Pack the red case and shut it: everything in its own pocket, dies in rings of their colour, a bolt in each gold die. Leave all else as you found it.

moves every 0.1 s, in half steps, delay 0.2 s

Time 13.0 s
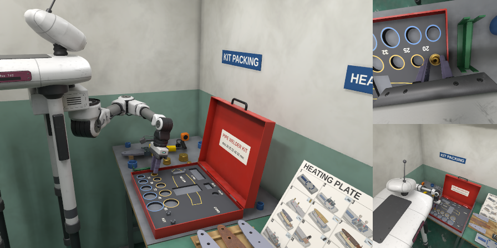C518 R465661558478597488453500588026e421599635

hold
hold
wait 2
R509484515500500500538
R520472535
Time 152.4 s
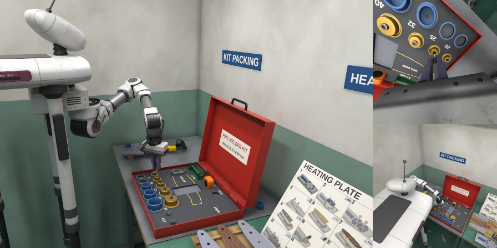C518 R470653547503600508409500541011e435573625

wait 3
R500512500
R502522500
R502526500
R500524502
R500522502
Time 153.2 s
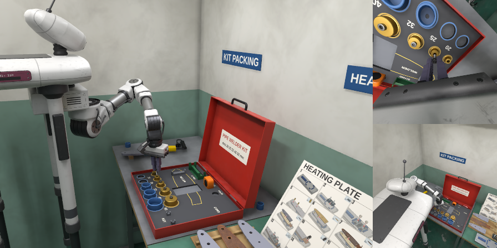C518 R470655547503600508409500541011e436575625

R500522500
R500522500
R500520500500500498500
R500512500
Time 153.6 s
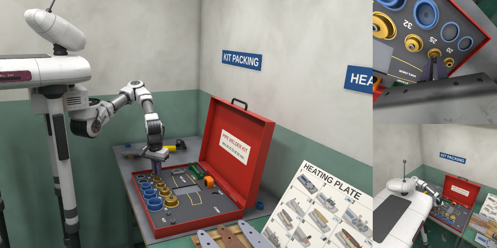C518 R470660547503600508409500541011e438577625

hold
R500502500
hold
R500502500500500500513
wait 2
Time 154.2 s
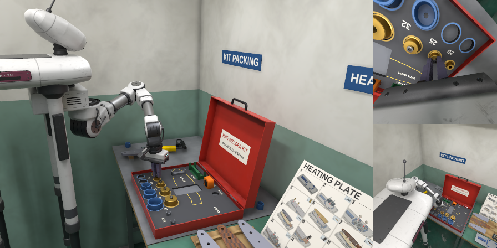C518 R470662547504600508409500541011e438578625

hold
hold
hold
R500500502
R500488500
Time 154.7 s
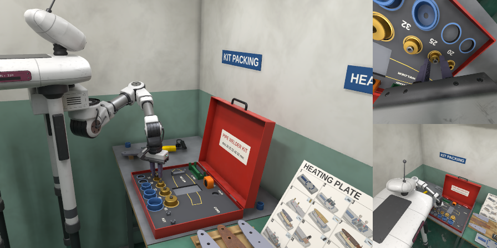C518 R470662547504600508409500541024e438578625

R502476502
R509466513496492502500
R518464529492480504500
R531472546488472505500
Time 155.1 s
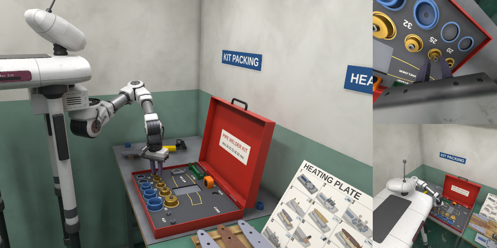C518 R470659548504600508409500541024e437577625

R540486556486466503500
R542496562484462503500
R544500563484462501500
R544502563484462501500
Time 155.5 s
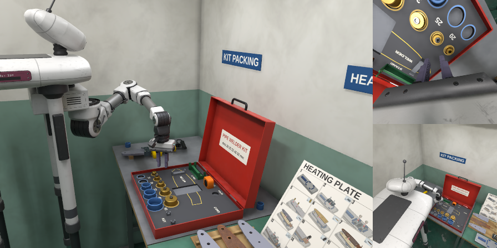C518 R477654557500600499402500520024e427577630

R544502563484464499500
R546502563484464497500
R546502563484462497500
R546502563484462497500
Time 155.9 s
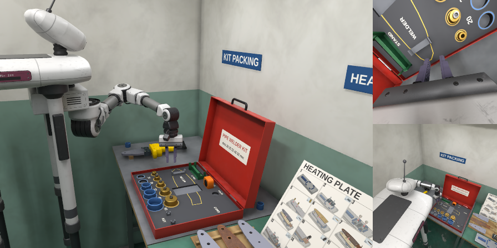C518 R486654570501599487400500494024e418583634

R548502565484462495500
R550500565484464493500
R550500565484464493500
R554500563485462491500
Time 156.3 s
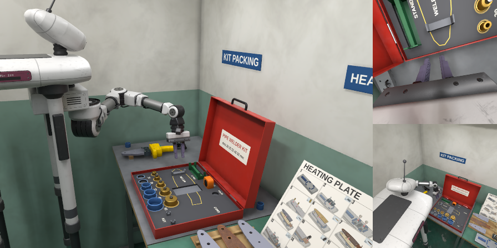C518 R497655583508597476406500467024e412588637

R558500561485462489500
R562500558485464489500
R568500558487466489500
R582500559494480492500
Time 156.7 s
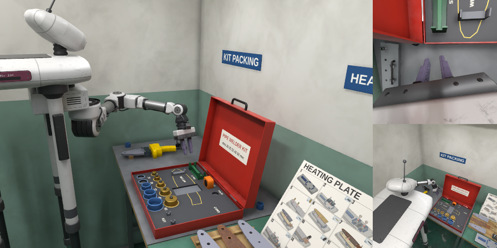C518 R508655596521593469418500443024e409594638

R596500558
R605500552
R607502541
R594502526
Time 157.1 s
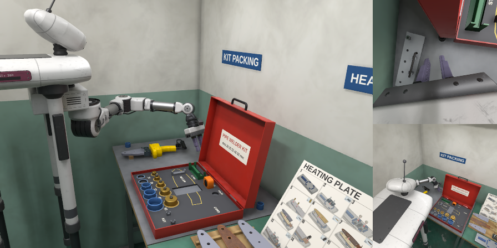C518 R526655608528590468425499433024e417599636

R577502509502498500500
R561502476502496498500
R549506449502496498500
R539514445
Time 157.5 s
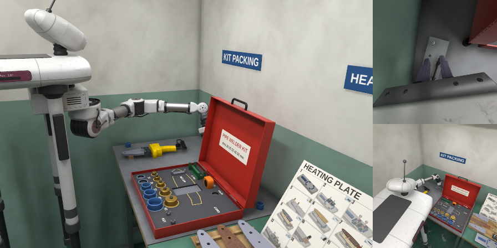C518 R544656612528590468426499433024e436600629

R531520458502498500500
R519514477
hold
R500500500
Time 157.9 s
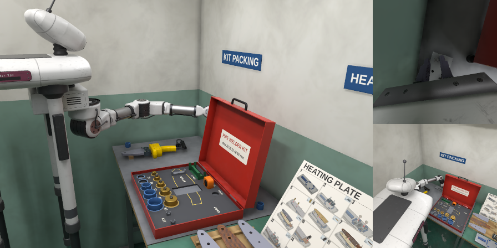C518 R552659602529591469427500431024e444601625

hold
hold
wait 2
R500518500
R500534500
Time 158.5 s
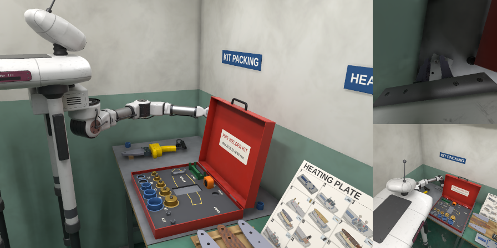C518 R552659602529591469427500431024e444601624

R500538500
R500528500
R498516500
hold
